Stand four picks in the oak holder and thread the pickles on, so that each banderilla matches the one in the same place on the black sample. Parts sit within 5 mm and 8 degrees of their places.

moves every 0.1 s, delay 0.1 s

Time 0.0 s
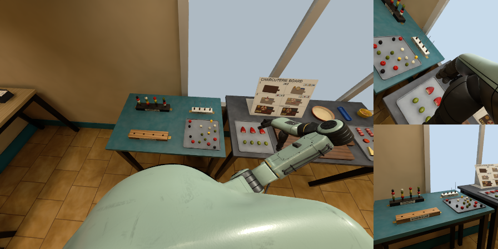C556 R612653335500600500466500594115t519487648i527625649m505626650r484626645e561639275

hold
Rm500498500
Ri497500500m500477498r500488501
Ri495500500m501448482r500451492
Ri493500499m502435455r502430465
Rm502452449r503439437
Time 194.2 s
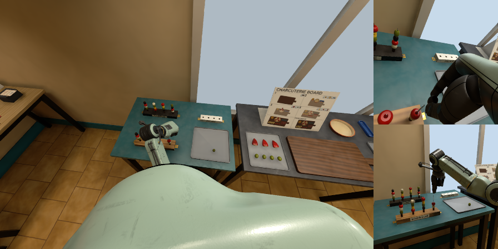C556 R475685359490599510573500568006t520538648i522571650m508554576r486551567e494664257

R494503502
R494504502
R496504502
R499506501
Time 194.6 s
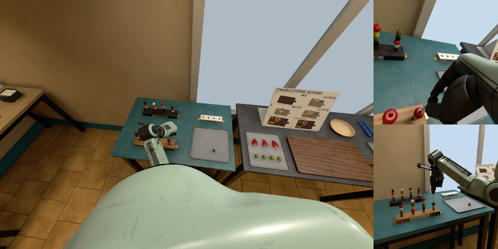C556 R473687360490599510573500568006t520538648i522571650m508554576r486551567e494664258

R500509500
R500514500
R500519500
R500525500
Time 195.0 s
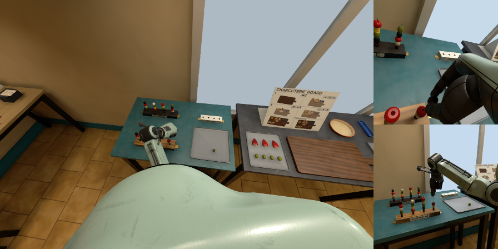C556 R473692360490599510573500569006t520538648i522571650m508554576r486551567e494664257

R500526500
R500519499
R500512499
hold
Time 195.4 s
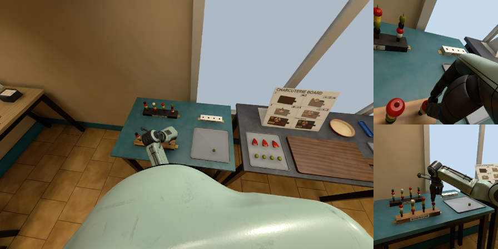C556 R473702360490599510573500568006t520538648i522571650m508554576r486551567e495664254

R500501500
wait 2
R500501500t501506498i501494498
Rt501500500i500499500
Rt500499500i500501500
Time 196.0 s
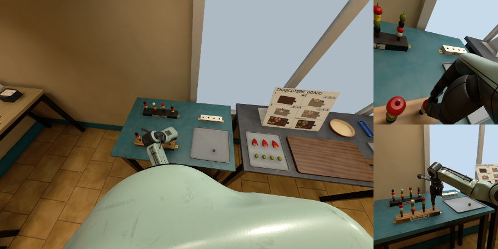C556 R473703360490599510573500568006t520538648i522571650m508554576r486551567e495664254

hold
Rt500499500i500501500
Rt500499500i500501500
R500495500t499495500i499505500m500500501r500500501
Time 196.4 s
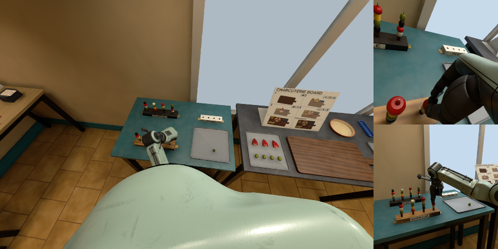C556 R473703360490599510573500568009t520536649i522573651m508554576r486551567e495664254

R501488499t500492500i499509499m500501504r500498506
R506478497500499500500t500494500m500498508r500499506
R514473493499498500500t500498500i499504500m500496507r500499506
R527476488499494500500i499501500m499499507r500499506
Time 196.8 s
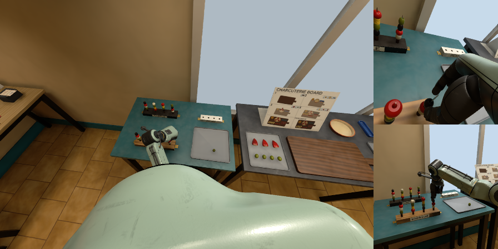C556 R474697359490599511572500569019t520530649i521581650m509554580r486550572e496664254

R539482486500489500500m499500506r500499505
R543491488500487500500m500502504r500499504
R543499490500486499500m500500503
R541504493501487499500
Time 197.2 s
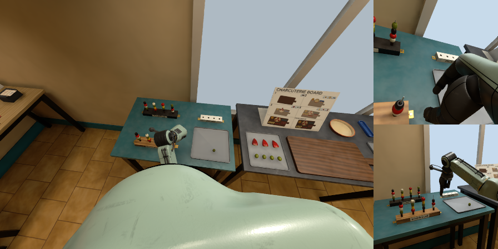C556 R489689354488599508562501579018t520530649i520582650m508552588r486549578e499665245

R539507496501488500500r500500501
R538509497500488500500
R538510498500487499500
R537512498500487499500
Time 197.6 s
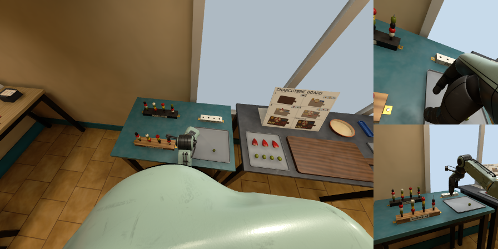C556 R507692352487599506544501590018t520530649i520582650m508552589r486549580e499664238

R538513498500488499500
R539515498500487499500
R541517498501486499500
R544520497501485500500
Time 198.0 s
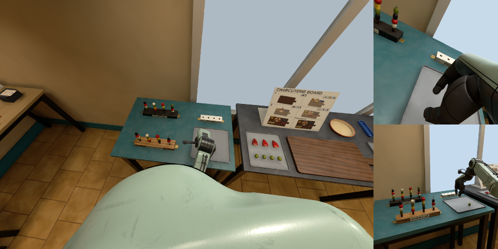C556 R524698351486599503525501597018t520530649i520582650m508552589r486549580e498665242

R544522497500485500500
R543524497499486499500
R539525497500488499500
R530524498500492499500
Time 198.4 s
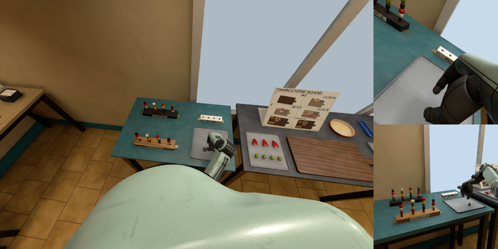C556 R544708349485599500502500600018t520530649i520582650m508552589r486549580e504664251

R521522498
R511516499500499499500
R505510499
hold
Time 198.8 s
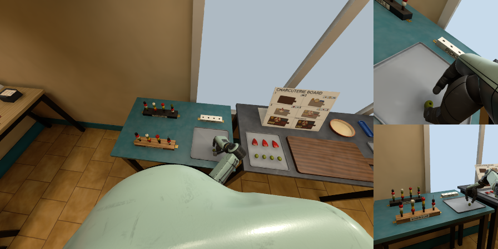C556 R554717348485599499494500600018t520530649i520582650m508552589r486549580e510664256

R500501500
hold
hold
R499507501
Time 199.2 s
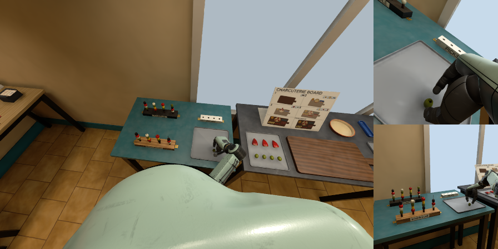C556 R554719348486599499494500600018t520530649i520582650m508552589r486549580e510664256

R499514502
R499514502
R499510501
R500505500
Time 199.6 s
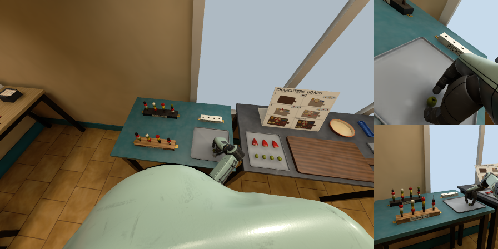C556 R554724349486599499494500600018t520530649i520582650m508552589r486549580e510663256

hold
hold
hold
R500501500t500502500i500498500
R500502500t500506500i501495500
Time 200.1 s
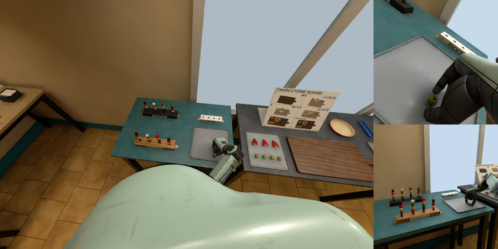C556 R554724349486599499494500600018t520530649i520582650m508552589r486549580e510663256

Rt500509500i501492500
Rt500511500i501489500
Rt500502499i500498499
R500499500t500505498i501494498m500500498r500500498
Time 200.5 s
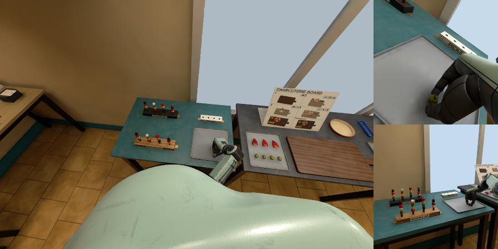C556 R554725349486599499494500600006t520538649i521575651m508552589r486549580e510663257

R499494500t501510496i502490496m500500496r500500496
R498486500t501512497i502489497
R491475501m500500496r500500496
R482467503499499500500m500500496r500500497
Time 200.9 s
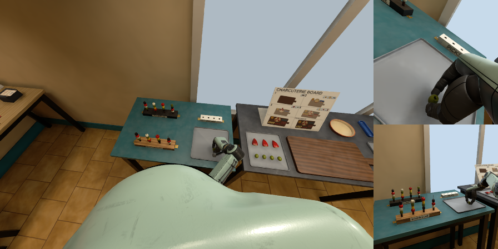C556 R553720349486599499494500600005t520539648i522573649m508552586r486549576e510664256

R471464505499497500500m500500496r500500497
R461465507500495500500m500500496r500501497
R456469507500494500500
R454473507500494501500m500500496r500501497
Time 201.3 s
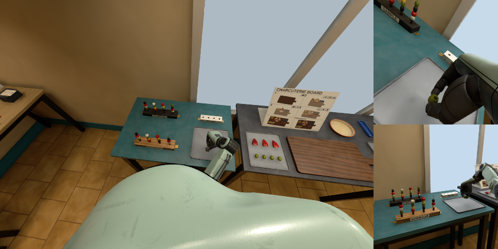C556 R539705351487599498489500599005t520539648i522573650m508552581r486549572e506664254

R453476508500494501500
R451477508500494501500m500501497r500501497
R450478508500495501500
R450480508500495501500
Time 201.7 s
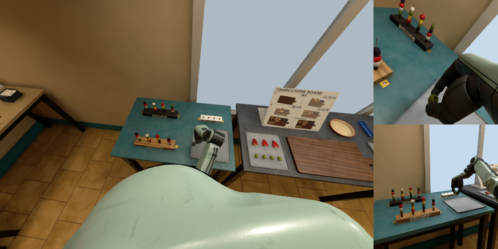C556 R518694355488599497481500598005t520539648i522573650m508553577r486550569e503664253

R449482509500494501500m500501499r500501499
R448483509500494502500
R449486508500495502500
R450490508500495501500
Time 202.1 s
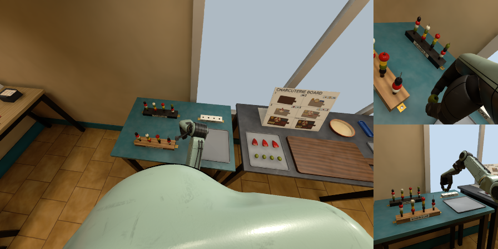C556 R495686358487599496473501596005t520539648i522573650m508554576r486552568e502664255

R456495507
R464499506500498501500
R476503504
R486504502
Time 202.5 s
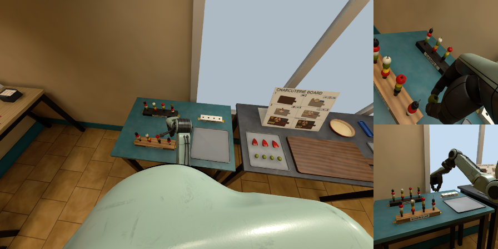C556 R477684361488599495469501595005t520539648i522573650m508554576r486552568e500664258

R494502500501500501500
R499501500
hold
R500500500
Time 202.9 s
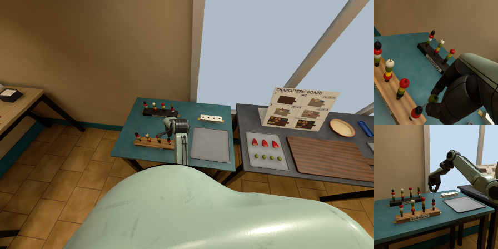C556 R474685361487599496469500595005t520539648i522573650m508554576r486552568e499664258

hold
R498502497
R496504495
R497504496
R498504498
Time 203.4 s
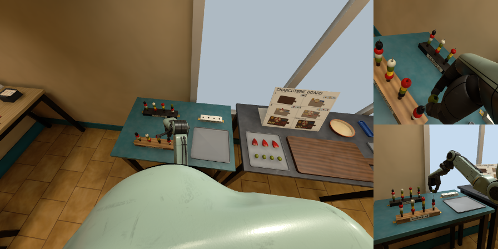C556 R474686360487599496469500595005t520539648i522573650m508554576r486552568e499664257

R499506499
R500510500
R500516500
R500519499
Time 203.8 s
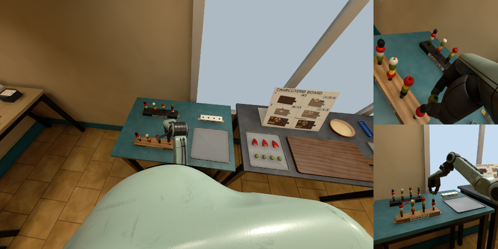C556 R473689360487599496469500595005t520539648i522573650m508554576r486552568e499664255

R500516499
R500511500
R500506500
R500502500
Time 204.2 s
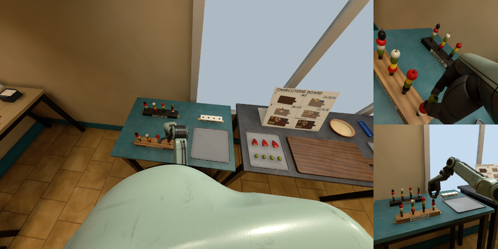C556 R473696360487599495469500595005t520539648i522573650m508554576r486552568e499664253

hold
hold
R500500500t501505499i501495499
R500501500t500499500i500499500
Ri500501500
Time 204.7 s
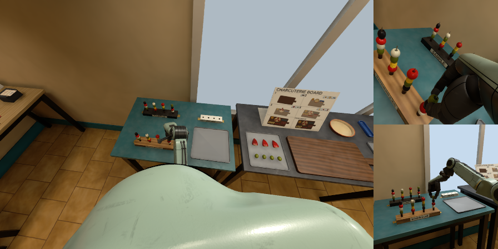C556 R473697360487599496469500595006t520539648i522574650m508554576r486552568e499664252

hold
Rt500500499i500501500
R500499500t500499500i500501500
R500493500t500495500i499505500m500500501r500500501
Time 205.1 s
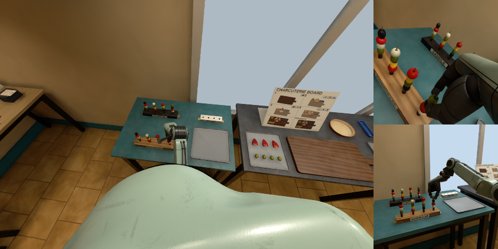C556 R473697360487599496469500595008t520537648i522576650m508554576r486552568e499664252

R502485500t499490501i498509500m500501504r500498505
R512476500t499488500i498512500m500498509r500497508
R523469500t500489500i499511500m500498509r500497508
R536470499t500493500m500499505r500499506
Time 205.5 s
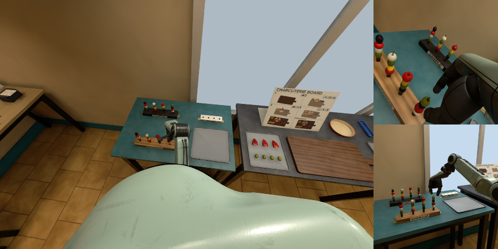C556 R477689360487599496469500595023t519527649i520586650m508553582r486549574e500664254

R546475499m500500505r500500504
R544481499
R537486499t500499500r500500502
R525491499m500500502
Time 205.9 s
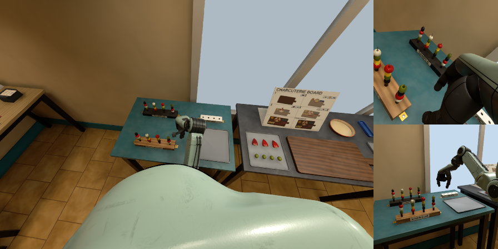C556 R494678359486599496469499595031t519522649i520591650m508552588r486548579e502664259

R515495499
R507498500
hold
hold
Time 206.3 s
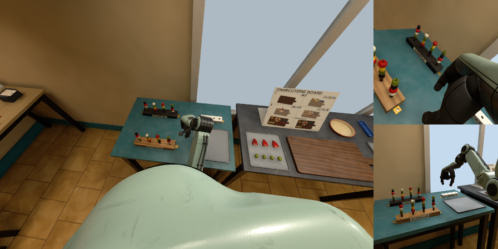C556 R501676359487599496469500595031t519522649i520591650m508552590r486548580e504663262

hold
hold
hold
hold
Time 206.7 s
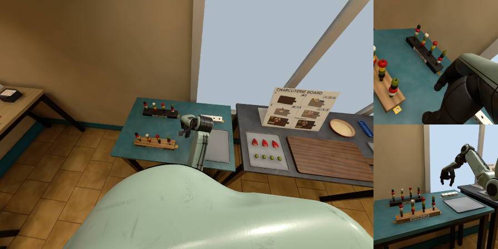C556 R501676359487599496469500595031t519522649i520591650m508552590r486548580e504663262

hold
hold
hold
hold
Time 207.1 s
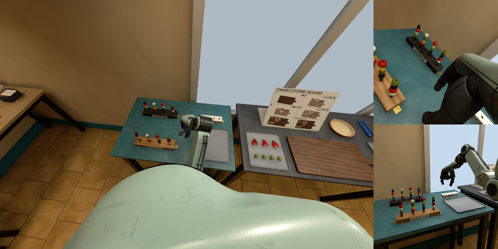C556 R501676359487599496469500595031t519522649i520591650m508552590r486548580e504663262

done
